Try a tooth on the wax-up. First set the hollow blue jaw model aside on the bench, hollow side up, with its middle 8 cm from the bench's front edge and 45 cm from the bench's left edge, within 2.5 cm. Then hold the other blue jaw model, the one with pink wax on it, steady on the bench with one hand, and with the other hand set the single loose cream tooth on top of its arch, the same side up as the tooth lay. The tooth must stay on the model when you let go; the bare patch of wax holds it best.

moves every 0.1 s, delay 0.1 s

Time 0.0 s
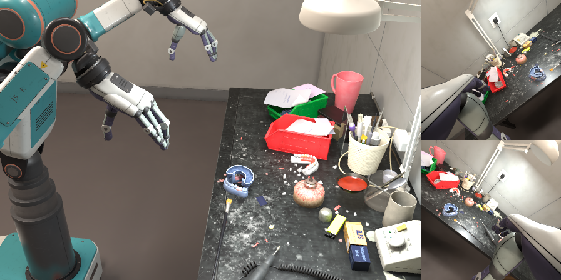C533 R463611430500600500599500488093t515490622i521603619m504605623r487605619l472601598e385612393 L488613535500600500401500512093t515510622i521397619m504395623r487394619l472398598e451590616

hold
L501502497t500496500i500503501m500504500r500504500l500502501
L504505492500501500500t500495501m500502500r500505500l500503502
L509510484500503500500t500479503i500510503m500506501
R499499500 L513515476500504500500t500499500i500501501m500502500r500501500l500501500
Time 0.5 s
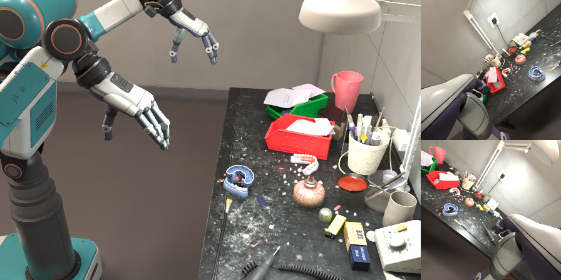C533 R463612430500600500599500488093t515490622i521603619m504605623r487605619l472601598e385612393 L490615532500600500401500514093t515506622i521399620m504397623r488399620l472401600e452590615

L517519470500505500500t500494500i500503501m500503500l500501500
L519522465500506500500t501483499i500509502m500507500
L520524463500506500500t500505499i500499500m500500499r500501500
L520524462499506499500m500498500l501501501e514509470
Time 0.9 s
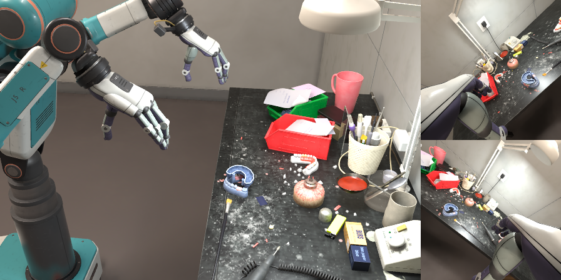C533 R463611430500600500599500488093t515490622i521603619m504605623r487605619l472601598e385612393 L497624518499600501402499522071t515491624i521407622m504403623r488399620l472402600e459594605

L521524462499506499500
L521524463500506499500i500497499
L521525463500506499500t500502499l500499500
L521524462499506499500
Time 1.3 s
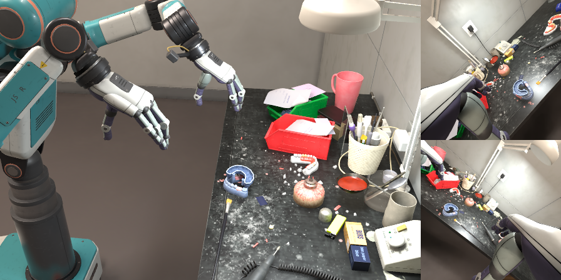C533 R463611430500600500599500488093t515490622i521603619m504605623r487605619l472601598e385612393 L506635501500600501405499531089t515505622i521401621m504400623r488400620l473403601e464599591

L520524462499506500500
L520524463500506500500e505513464
L519527467500506499500e504514466
L516531472499505499500e503518472
